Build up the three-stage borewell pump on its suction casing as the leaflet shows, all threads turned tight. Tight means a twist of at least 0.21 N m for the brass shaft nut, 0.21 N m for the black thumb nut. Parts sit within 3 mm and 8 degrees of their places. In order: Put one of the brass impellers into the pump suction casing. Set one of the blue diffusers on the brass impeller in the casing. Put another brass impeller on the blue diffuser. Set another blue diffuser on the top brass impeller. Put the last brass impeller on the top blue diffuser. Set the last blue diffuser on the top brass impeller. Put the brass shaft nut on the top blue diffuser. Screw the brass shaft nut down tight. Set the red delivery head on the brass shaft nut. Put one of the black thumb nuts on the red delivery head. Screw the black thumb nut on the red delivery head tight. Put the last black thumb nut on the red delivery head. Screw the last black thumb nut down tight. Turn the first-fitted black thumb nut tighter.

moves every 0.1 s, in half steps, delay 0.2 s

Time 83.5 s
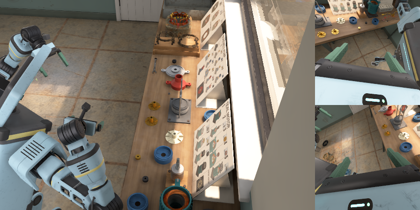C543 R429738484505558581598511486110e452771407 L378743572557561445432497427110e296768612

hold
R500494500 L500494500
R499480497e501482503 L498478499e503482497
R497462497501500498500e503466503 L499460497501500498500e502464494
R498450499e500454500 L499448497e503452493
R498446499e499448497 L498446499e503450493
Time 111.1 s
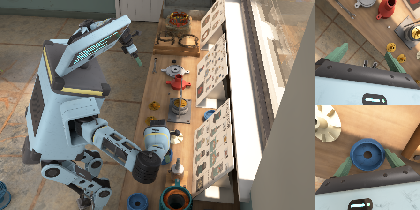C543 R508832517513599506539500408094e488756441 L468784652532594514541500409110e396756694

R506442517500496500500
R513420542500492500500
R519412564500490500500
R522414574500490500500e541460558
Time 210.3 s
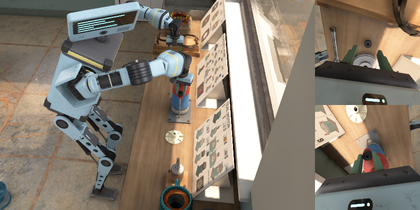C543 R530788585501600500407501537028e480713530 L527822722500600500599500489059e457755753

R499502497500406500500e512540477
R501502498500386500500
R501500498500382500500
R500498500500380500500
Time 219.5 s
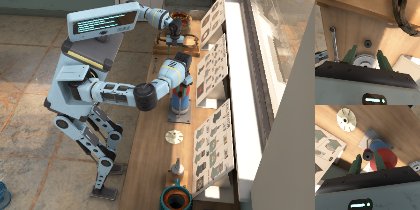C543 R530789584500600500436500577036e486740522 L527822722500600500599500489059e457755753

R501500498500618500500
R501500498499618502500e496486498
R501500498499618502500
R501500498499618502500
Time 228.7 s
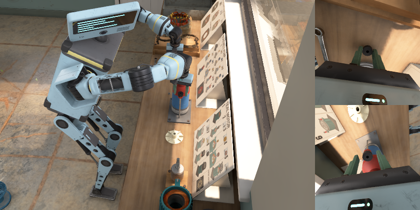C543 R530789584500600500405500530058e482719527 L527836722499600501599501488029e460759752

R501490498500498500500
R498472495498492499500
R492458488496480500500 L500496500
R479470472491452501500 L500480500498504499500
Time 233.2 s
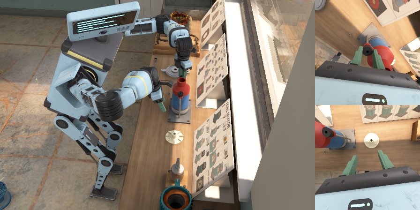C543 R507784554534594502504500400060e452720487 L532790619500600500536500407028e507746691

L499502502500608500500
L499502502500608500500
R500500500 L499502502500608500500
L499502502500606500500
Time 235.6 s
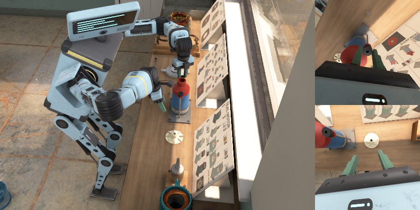C543 R507784554534594502504500400060e452720487 L532790619500600500591500542028e507749691

L500502500500454500510
L500502500500406500507
L500500500500386500500
L500498500500386500500e500494500
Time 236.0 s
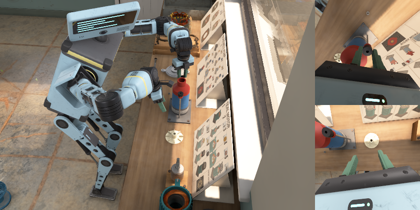C543 R507784554534594502504500400060e452720487 L532790619500600500585500552032e507749691

L500500500500386500500
L500500500500386500500
L500500500500386500500
L500500500500386500500
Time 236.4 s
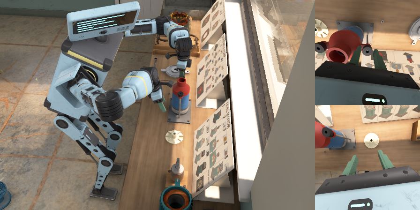C543 R507784554534594502504500400060e452720487 L532790619500600500518500598035e507748691

L500500500500386500500
L500500500500386500500e500494500
L500500500500386500500
L500500500500384500500
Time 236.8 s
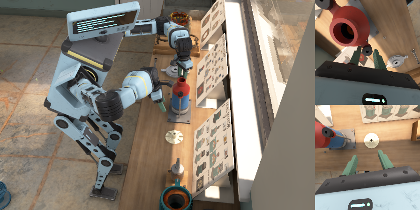C543 R507784554534594502504500400060e452720487 L532790619499600500437500578035e507749691

L500502500500384500500
L500500500500386500500
L500500500500386500500
L500500500500386500500e501492498
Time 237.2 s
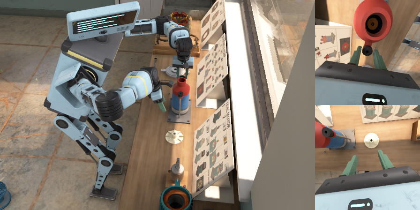C543 R507784554534594502504500400060e452720487 L532790619499600500400499503035e507748691

L500500500502386501500
L500500500502386501500
L500500500500386500500
L500500500501386498500
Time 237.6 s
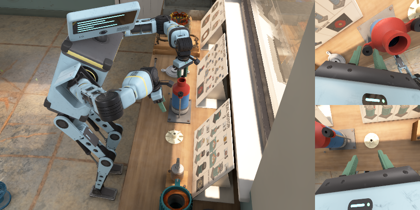C543 R507784554534594502504500400060e452720487 L532790619499600500432499427035e507747691

L500500500500386500500
L500500500500386500500
L500500500502386501500e500490500
L500500500502386501500
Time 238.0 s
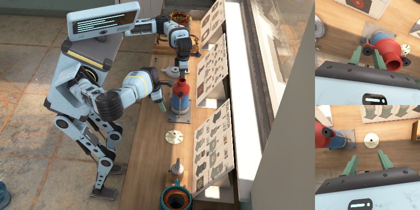C543 R507784554534594502504500400060e452720487 L532790619500600500510500401035e507747691

L500498500500386500500
L500500500500386500500
L500500500500388500500e498484504
L500500500500420500500e498470499
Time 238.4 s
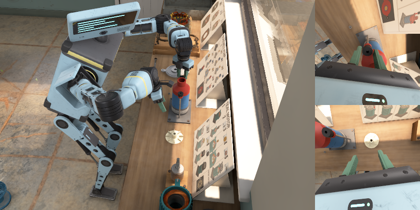C543 R507784554534594502504500400060e452721487 L532790619500600500582500443035e507746691

L500498500500464500500
hold
hold
L500500500500550500465
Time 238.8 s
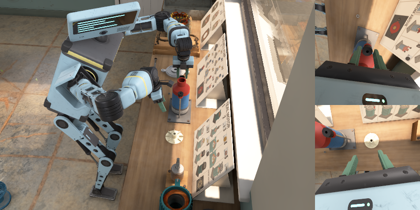C543 R507783554534594502504500400060e452720487 L532790619500600500600500497035e507742691

L500500500500600500500
L500500500500618500500
L500500500500620500500
L498500499500620500500
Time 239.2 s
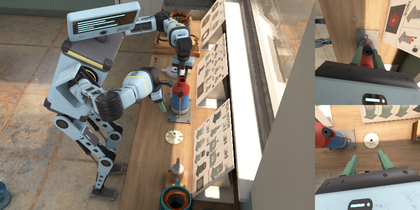C543 R507784554534594502504500400060e452720487 L532790619500600500592500462029e507743691

L498500499500618500500
L498500499500620500500
L498500499500620500500
L498500499500620500500
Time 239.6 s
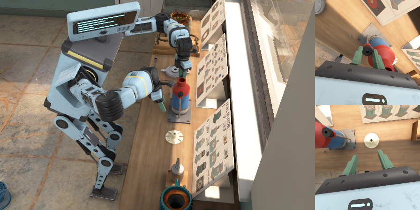C543 R507784554534594502504500400060e452720487 L532790619500600500529500404029e507744691

L499500502499620502500
L499500502499618502500
L499500502500618500500e500498500
L499500502500620500500
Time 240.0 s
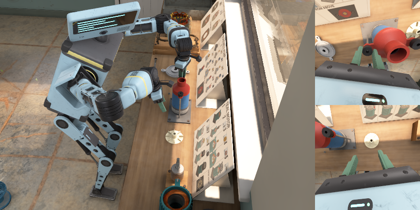C543 R507784554534594502504500400060e452720487 L532790619500600500443500418029e507746691

L499500502499620502500
L499500502499618502500
L499500502499618502500
L499500502499618502500
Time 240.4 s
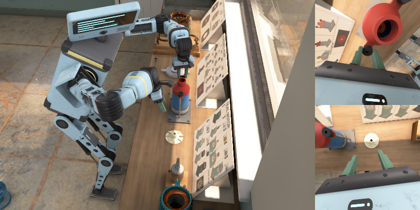C543 R507784554534594502504500400060e452720487 L532790619500600500400500492029e507746691

L499500502500620500500
L499500502500620500500
L499500502500620500500
L500500500500618500500
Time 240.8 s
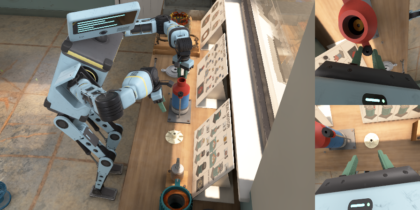C543 R507784554534594502504500400060e452720487 L532790619500600500431500573029e507747691

L500500500500618500500
L500500500500620500500e500496500
L500500500500620500500
L500500500500618500500
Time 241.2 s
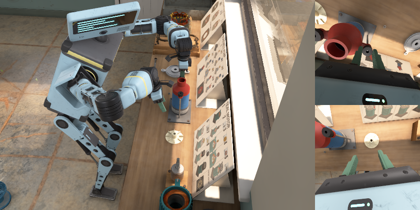C543 R507784554534594502504500400060e452720487 L532791619500600500513500599029e507748691

L500500500500610500500
L500500500500570500500
L500500500500526500500
hold
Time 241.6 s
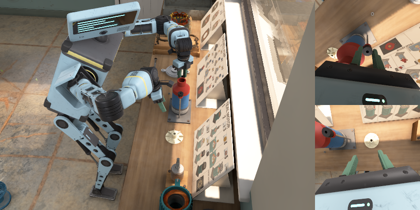C543 R507784554534594502504500400060e452720487 L532791619500600500584500554029e507748691

hold
L500500500500452500510
L500500500500404500507
L500500500500388500500
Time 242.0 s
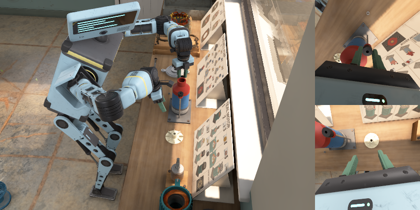C543 R507784554534594502504500400060e452720487 L532791619500600500590500544029e507748691

L500500500500386500500e499494502
L500500500500386500500
L500500500500386500500
L500500500500386500500
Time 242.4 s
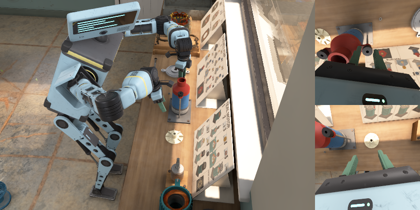C543 R507784554534594502504500400060e452720487 L532791619500600500533500594036e507747691

L500500500500386500500
L500500500500386500500
L500500500500386500500e499492502
L500500500500386500500
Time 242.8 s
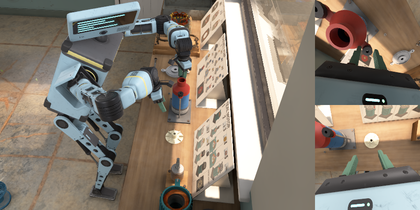C543 R507784554534594502504500400060e452720487 L532791619500600500451500587036e507747691

L500500500500386500500
L500502500500386500500
L500500500500386500500
L500500500500386500500
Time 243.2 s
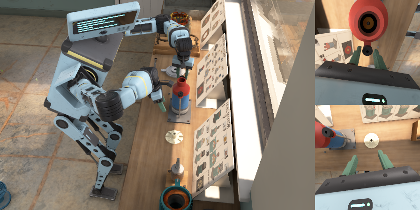C543 R507784554534594502504500400060e452720487 L532791619499600500402499520036e507746691

L500500500500386500500
L500500500500386500500e499490502
L500500500500386500500
L500498500502384501500
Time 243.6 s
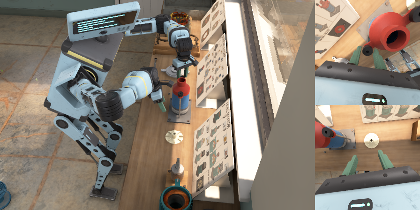C543 R507784554534594502504500400060e452720487 L532791619499600500420499440036e507746691

L498500499502384501500
L500500500500386500500
L500500500500386500500
L500500500500386500500
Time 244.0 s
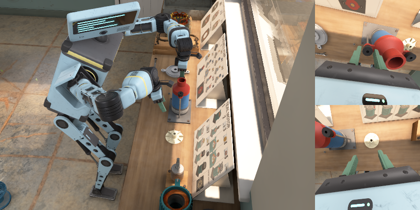C543 R507784554534594502504500400060e452720487 L532791619499600500494500400036e507745691

L500500500502386501500
L500500500502386501500e499490502
L500500500500386500500
L500500500500388500500
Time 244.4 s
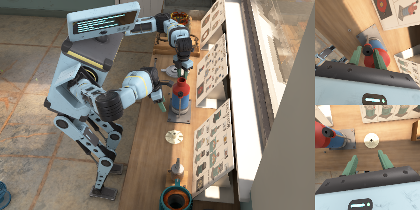C543 R507784554534594502504500400060e452720487 L532791619499600500571500430036e507744691

L500498500500420500500
L500500500500466500500
hold
L500500500500500500500
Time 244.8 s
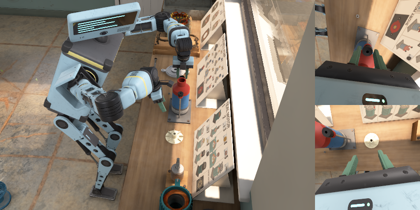C543 R507784554534594502504500400060e452721487 L532791619500600500600500498036e507743692

hold
L500500500500502500464
L500500500500534500500
L500500500500580500500
L500500500500606500500
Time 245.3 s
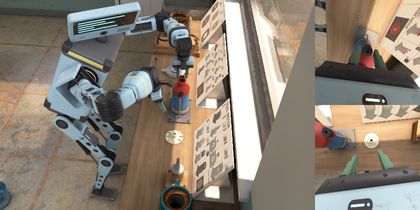C543 R507784554534594502504500400060e452721487 L532791619500600500600500501034e507743692

L498500499500614500500
L498500499500614500500
L498500499500614500500e499500502
L498500499500614500500
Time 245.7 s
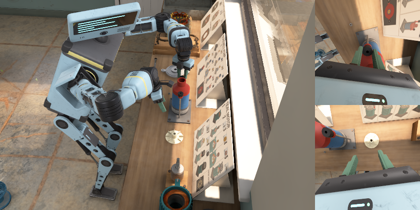C543 R507784554534594502504500400060e452721487 L532791619500600500577500436029e507744691

L498500499500614500500
L498500499500614500500
L497500501500616500500
L497500501500616500500
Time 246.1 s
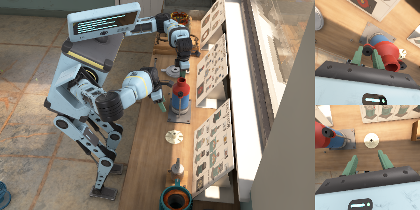C543 R507784554534594502504500400060e452721487 L533791619500600500503500400029e507745691

L497500501499614502500
L497500501499614502500
L499500502500614500500e498498504
L499500502499614502500
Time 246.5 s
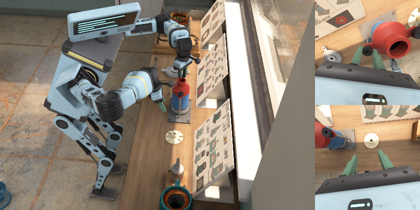C543 R507784554534594502504500400060e452721487 L532791619500600500426500433029e507746691

L499500502499614502500
L499502502500614500500
L499502502500614500500
L499502502500614500500
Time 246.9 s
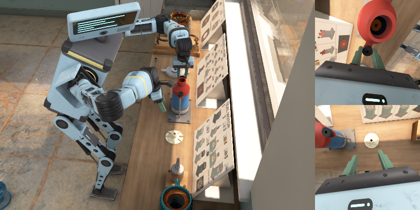C543 R507784554534594502504500400060e452721487 L532791619500600500401500511029e507746691

L499502502500614500500
L499502502500614500500
L499502502500614500500
L500502500500614500500
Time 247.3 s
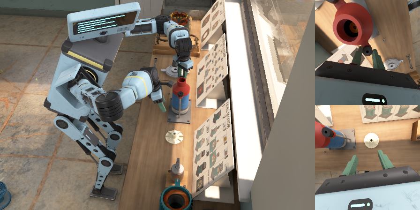C543 R507784554534594502504500400060e452721487 L532791619500600500443500582029e507747691

L500502500500614500500e499496502
L500502500500614500500
L500502500499616502500
L500502500499616502500
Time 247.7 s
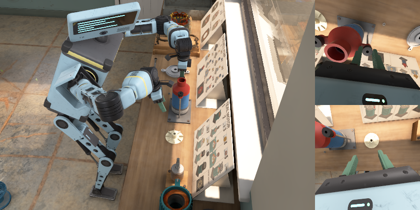C543 R507784554534594502504500400060e452721487 L532791619500600500525500597029e507747691

L500502500500592500500
L500502500500548500500
hold
hold
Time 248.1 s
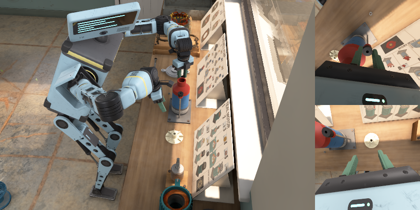C543 R507784554534594502504500400060e452721487 L532791619500600500587500550029e507748691

L500502500500452500510
L500500500500404500507
L500500500500386500500
L500500500500386500500
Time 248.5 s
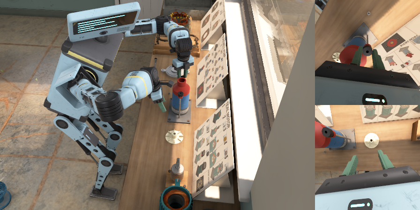C543 R507784554534594502504500400060e452721487 L532791619500600500583500556034e507748691

L500500500500386500500e499492502
L500500500500386500500
L500498500500386500500
L500500500500386500500
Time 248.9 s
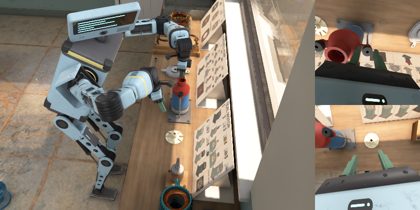C543 R507784554534594502504500400060e452721487 L532791619499600500513500599036e507747691

L500500500500386500500
L500500500500386500500
L500500500500386500500
L500500500500384500500
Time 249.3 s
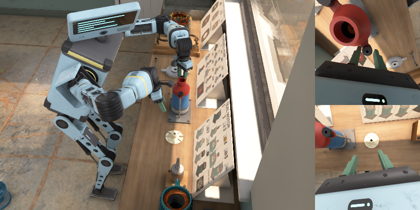C543 R507784554534594502504500400060e452721487 L532791619500600500434500575036e507747691

L500500500500384500500e500492500
L500500500500386500500
L500500500500386500500
L500500500502386501500
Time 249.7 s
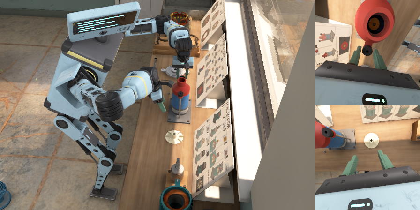C543 R507784554534594502504500400060e452721487 L532791619499600500400499498036e507746691

L500500500502386501500
L501500498500386500500
L500500500500386500500e499492502
L500500500500386500500
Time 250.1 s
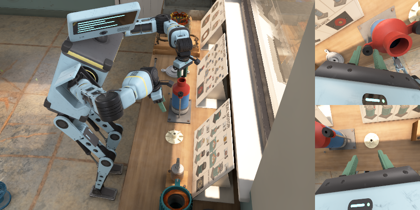C543 R507784554534594502504500400060e452721487 L532791619499600500436500423036e507746691

L500500500501386498500
L500500500502386501500
L500500500500386500500
L500500500500386500500
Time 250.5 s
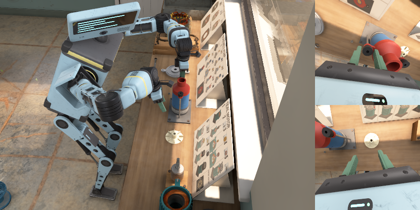C543 R507784554534594502504500400060e452721487 L532791619500600500516500401036e507745691

L500500500500386500500e499492502
L500500500500386500500
L500500500500388500500
L500498500500420500500
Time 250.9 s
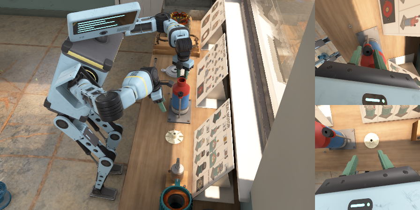C543 R507784554534594502504500400060e452721487 L532791619500600500585500447036e507744692

L500500500500464500500
hold
hold
L500500500499550502464
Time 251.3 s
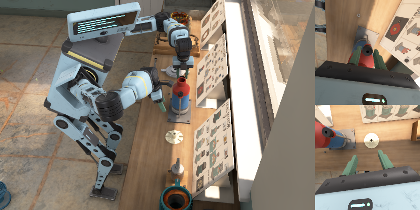C543 R507784554534594502504500400060e452721487 L532791619500600500600500502036e507743692

L500500500500596500500
L500500500500612500500
L500500500500614500500
L498500499500616500500e499500502
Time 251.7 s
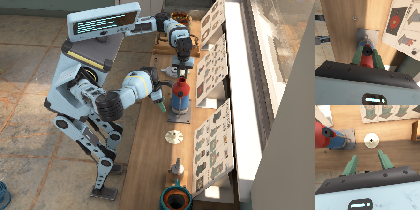C543 R507784554534594502504500400060e452721487 L532791619500600500595500468029e507744692

L498500499500614500500
L498500499500614500500
L498500499500614500500
L498500499500614500500
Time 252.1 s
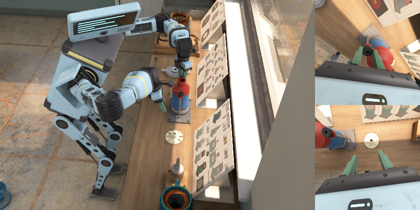C543 R507784554534594502504500400060e452721487 L532791619499600500538500408029e507744691

L497500501500616500500
L497500501499616502500
L499500502499614502500
L499500502500614500500e499498502
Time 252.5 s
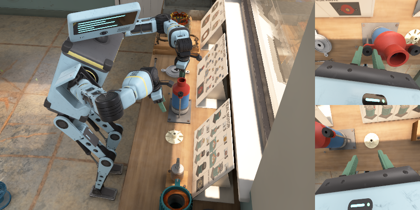C543 R507784554534594502504500400060e452721487 L532791619500600500455500411029e507746691

L500500500498614499500
L499500502499614502500
L499500502500614500500
L499500502500614500500
